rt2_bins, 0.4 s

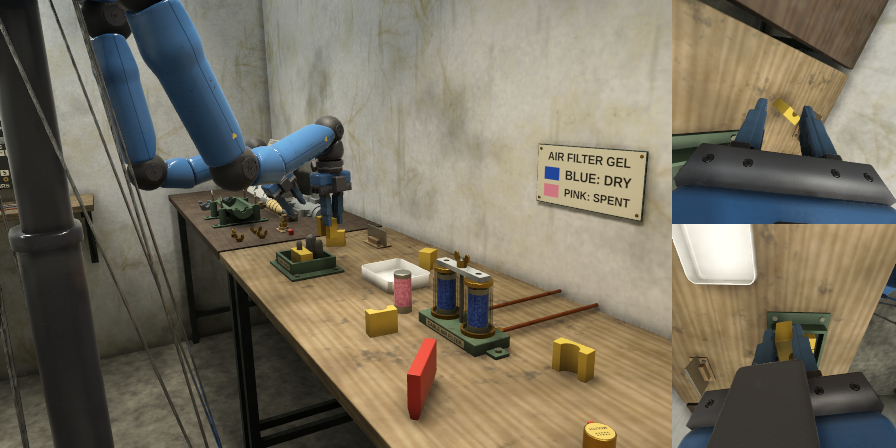R 513 -32 155, 0 -1 -100, -99 -11 0, 23. L 566 291 134, 56 8 -83, 82 6 56, 42. Base. Camera -126 -1165 451, 48 84 -23, 86 -51 -5

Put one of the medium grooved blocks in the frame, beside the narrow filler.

0 140 169 121 129 127 91 255 128 128 128 128 128 128 141 128 128 128
